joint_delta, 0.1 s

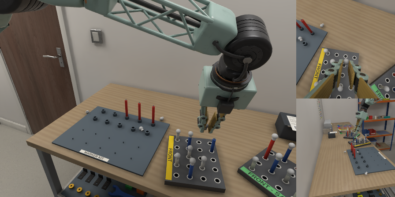R joints 24 53 56 25 72 -95, 1007 -285 154, 16 36 -92, 89 -45 -2, 17. Torso joints 77. Base. Camera 639 -702 547, 30 82 -48, 94 -33 1

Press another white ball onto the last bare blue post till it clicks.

R511535448530509493483 B500500500
